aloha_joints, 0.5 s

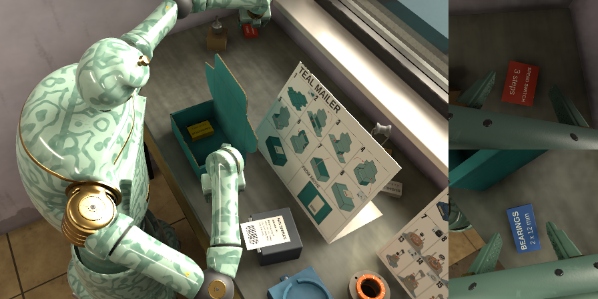R joints 79 27 -70 124 122 -123 34, 382 -46 41, -4 17 -98, 98 18 -1, 69. L joints 111 70 -113 56 98 -93 118, 482 730 43, -8 50 -86, 99 15 0, 84. Torso joints 236. Base. Camera 398 -695 1116, -1 60 -80, 100 2 0
[1.938, 1.218, -1.975, 0.985, 1.706, -1.616, 2.055, 0.76, 1.387, 0.463, -1.220, 2.162, 2.130, -2.142, 0.598, 0.63, 0.236, 0.000, 0.000, 0.000]

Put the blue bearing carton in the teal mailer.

[1.915, 1.201, -2.044, 0.967, 1.713, -1.520, 2.035, 0.72, 1.308, 0.462, -1.213, 2.155, 2.061, -2.154, 0.573, 0.59, 0.236, 0.000, 0.000, 0.000]
